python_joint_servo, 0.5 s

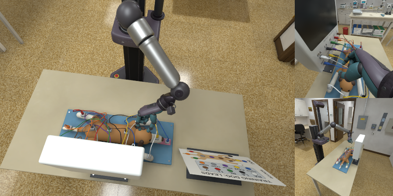R joints -10 53 36 70 101 -83 -13, 682 161 276, 59 -4 -81, -7 -100 0, 11, tips 15 28 124, 15 66 125, 6 43 74, -10 40 66, -21 39 60. Torso joints 757. Base. Camera 920 159 1079, -44 0 -90, -12 99 5
arm.servo_j([-0.172, 0.931, 0.625, 1.230, 1.754, -1.457, -0.218])
arm.gripper.move(0.011)
arm.move_thumb(0.015, 0.028, 0.124)
arm.move_index(0.015, 0.066, 0.125)
arm.move_middle(0.006, 0.043, 0.074)
arm.move_ring(-0.010, 0.040, 0.066)
arm.move_little(-0.021, 0.039, 0.060)
torso.move(0.757)
base.move(0.000, 0.000, 0.000)

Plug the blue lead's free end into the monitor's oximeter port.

arm.servo_j([-0.184, 0.677, 0.724, 1.585, 1.891, -1.548, -0.031])
arm.move_middle(0.006, 0.043, 0.075)
arm.move_little(-0.021, 0.039, 0.059)
